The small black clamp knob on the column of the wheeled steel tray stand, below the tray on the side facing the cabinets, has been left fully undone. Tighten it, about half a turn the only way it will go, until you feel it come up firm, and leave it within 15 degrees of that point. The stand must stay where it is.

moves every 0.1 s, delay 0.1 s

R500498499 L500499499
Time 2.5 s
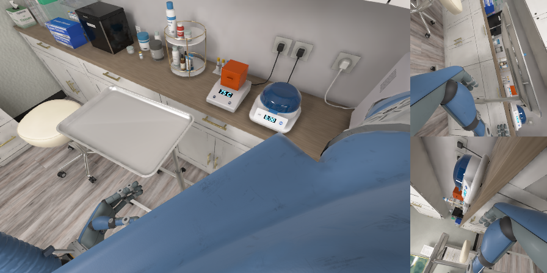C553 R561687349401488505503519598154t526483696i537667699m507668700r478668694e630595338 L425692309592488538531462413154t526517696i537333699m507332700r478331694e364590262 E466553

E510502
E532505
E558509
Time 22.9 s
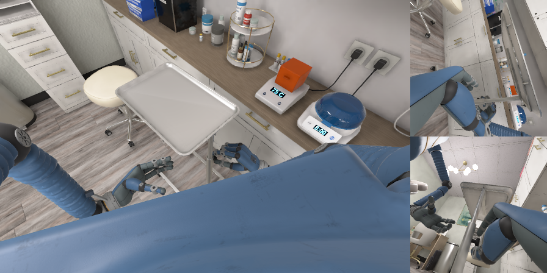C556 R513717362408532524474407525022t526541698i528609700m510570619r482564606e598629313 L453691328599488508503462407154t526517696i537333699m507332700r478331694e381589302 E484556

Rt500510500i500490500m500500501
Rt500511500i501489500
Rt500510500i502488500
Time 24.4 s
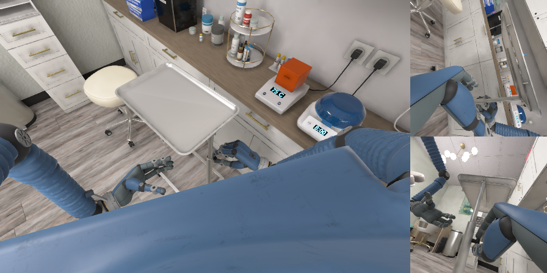C556 R513716363415549519461417538008t526549697i530595698m511570606r482567593e614615322 L453691328599488508503462407154t526517696i537333699m507332700r478331694e380589302 E484556

R496492503482498481500t504529491m500502497r500502498
R496493503481499481500e522453520
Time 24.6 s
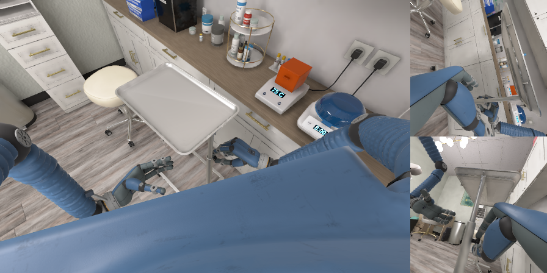C556 R512716363421560514452426546008t526549697i530595698m511570603r482567591e620606326 L453691328599488508503462407154t526517696i537333699m507332700r478331694e380589302 E484556

R496493504481499481500e516457519
R495494504481499481500e512459518
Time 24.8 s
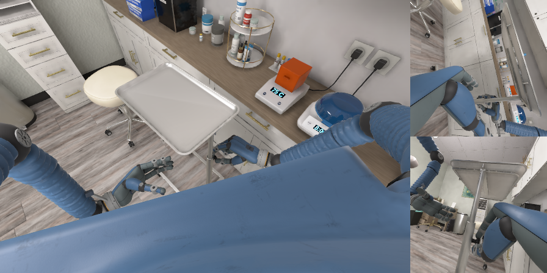C556 R512716363428569507444436553009t526548697i530595698m511571601r482569590e624598329 L453691328599488508503462407154t526517696i537333699m507332700r478331694e380589301 E484556

R495494504482499480500
R495494504482499480500
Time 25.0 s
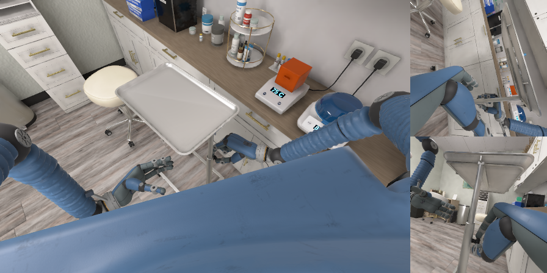C556 R512716364435576499438448559009t526548697i530595698m511572601r482569590e627591331 L453691328599488508503462407154t526517696i537333699m507332700r478331694e380589301 E484556

R495495503482499481500
R495496503483500482500
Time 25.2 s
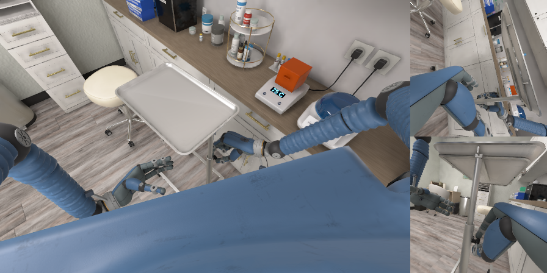C556 R512716364444582491433462564009t526548698i530595698m511572601r482569590e628585334 L453691328599488508503462407154t526517696i537333699m507332700r478331694e380589301 E484556

R495496502485500484500
R495496502486500485500
